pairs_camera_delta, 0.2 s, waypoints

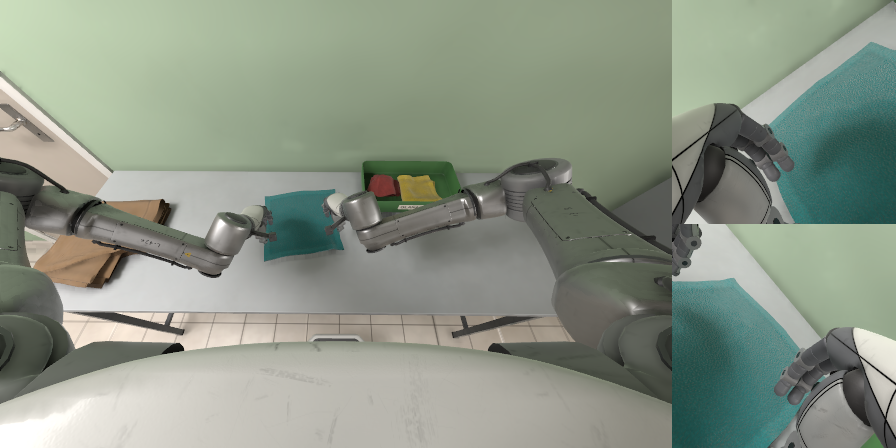R -7 -11 747, -2 50 87, -45 -78 43, 50, tips 13 18 134, 25 83 135, 7 84 136, -11 84 131. L -225 22 727, 0 49 87, 5 87 -49, 49, tips 13 -18 134, 25 -84 136, 6 -83 135, -12 -84 131. Base. Head 0 57. Camera 1496, 0 -54 -84

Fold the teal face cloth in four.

R: position x=-4 y=-15 z=+15 rotation rx=-0.6 ry=+3.2 rz=+3.9 grip=-1 thumb thumb_x=+0 thumb_y=+0 thumb_z=-1 index index_x=+0 index_y=+0 index_z=+0 middle middle_x=+0 middle_y=+0 middle_z=+0 ring ring_x=+0 ring_y=+0 ring_z=+0 | L: position x=-5 y=-18 z=+16 rotation rx=-0.6 ry=-0.9 rz=-0.6 grip=+1 thumb thumb_x=+0 thumb_y=+0 thumb_z=+0 index index_x=-1 index_y=-1 index_z=+0 middle middle_x=+0 middle_y=+0 middle_z=+0 ring ring_x=+0 ring_y=+0 ring_z=+0 | base forward=+0 left=+0 turn_left=+0.0 | head pan=+0.1 tilt=+0.0
